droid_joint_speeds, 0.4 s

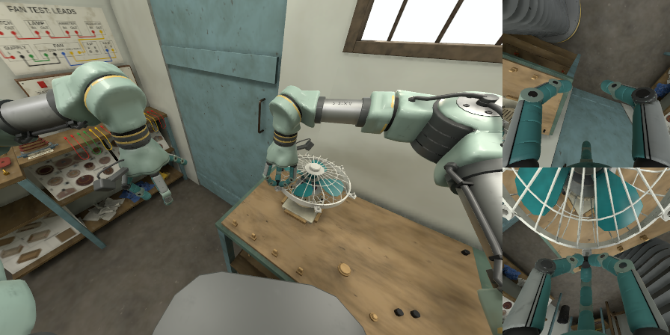R joints 107 15 -100 90 -105 101 41, 502 -22 212, 0 1 -100, -100 -1 0, 9, tips 0 -13 145, 10 6 145, -11 6 145. L joints 112 60 -89 127 -112 124 138, 364 278 270, 0 0 -100, -38 92 0, 102, tips 0 34 146, 29 -17 146, -95 -55 130. Torso joints 349. Base. Camera 110 13 593, 76 10 -64, 13 -99 0

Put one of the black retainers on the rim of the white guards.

[-0.11, 0.15, 0.11, 0.13, 0.00, -0.17, 0.08, 1.00, 0.000, 0.000, 0.000, 0.000, 0.000, 0.000, 0.000, 0.000, 0.000, 0.00, 0.01, 0.00, 0.00, 0.00, 0.00, -0.01, 0.28, 0.000, 0.000, 0.000, 0.000, 0.000, 0.000, 0.000, 0.000, 0.000, 0.000, 0.000, 0.000, 0.000]
